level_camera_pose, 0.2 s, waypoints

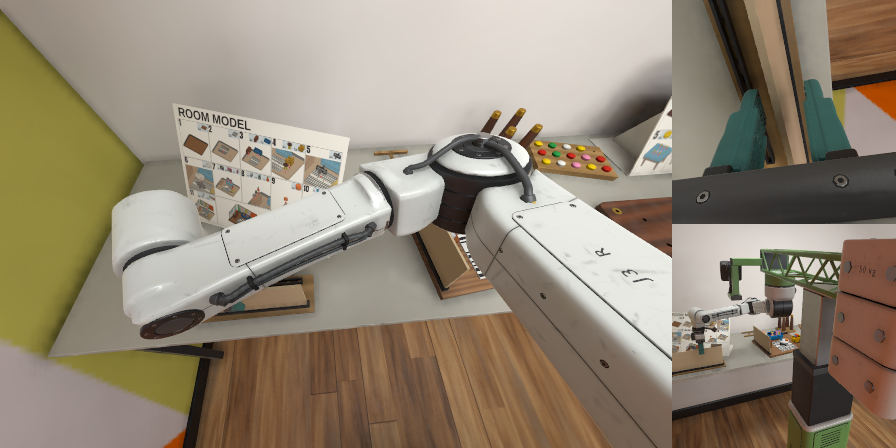R -185 435 122, 0 100 0, 8 0 -100, 32. Base. Head -3 57. Camera 562, 0 84 54, 100 0 0
R454609281500600500508500400032 B500500500 E500500

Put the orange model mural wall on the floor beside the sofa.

R454609280500600500508500400000
